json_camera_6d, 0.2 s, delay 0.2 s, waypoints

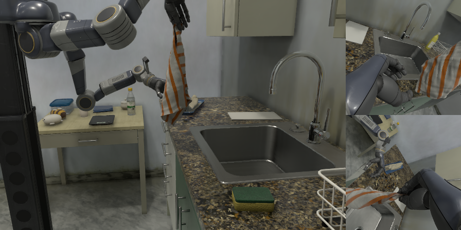R 22 -323 1048, 36 87 33, -21 -27 94, 0, tips 13 47 123, 23 51 126, 2 48 125, -13 47 122, -28 49 109. L -25 -85 1268, 12 67 -73, -99 5 -12, 38, tips 15 -20 124, 21 -73 125, 4 -73 125, -12 -73 122, -28 -76 110. Base. Camera 1334, -1 -96 -27
{"right": {"position": [0.022, -0.323, 1.048], "rotation": [-0.910, 0.404, -0.091, -0.213, -0.270, 0.939], "gripper": 0.000, "thumb": [0.013, 0.047, 0.123], "index": [0.023, 0.051, 0.126], "middle": [0.002, 0.048, 0.125], "ring": [-0.013, 0.047, 0.122], "little": [-0.028, 0.049, 0.109]}, "left": {"position": [-0.025, -0.085, 1.268], "rotation": [0.044, -0.740, -0.671, -0.992, 0.047, -0.117], "gripper": 0.038, "thumb": [0.015, -0.020, 0.124], "index": [0.021, -0.073, 0.125], "middle": [0.004, -0.073, 0.125], "ring": [-0.012, -0.073, 0.122], "little": [-0.028, -0.076, 0.110]}, "base": [0.000, 0.000, 0.000]}

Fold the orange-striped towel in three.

{"right": {"position": [0.021, -0.326, 1.048], "rotation": [-0.788, 0.508, -0.348, -0.451, -0.091, 0.888], "gripper": 0.000, "thumb": [0.019, 0.077, 0.106], "index": [0.018, 0.029, 0.116], "middle": [0.005, 0.039, 0.120], "ring": [-0.013, 0.047, 0.122], "little": [-0.028, 0.049, 0.109]}, "left": {"position": [-0.017, -0.086, 1.270], "rotation": [0.036, -0.752, -0.659, -0.992, 0.053, -0.115], "gripper": 0.038, "thumb": [0.015, -0.020, 0.124], "index": [0.021, -0.073, 0.125], "middle": [0.004, -0.073, 0.125], "ring": [-0.012, -0.073, 0.122], "little": [-0.028, -0.076, 0.110]}, "base": [0.000, 0.000, 0.000]}
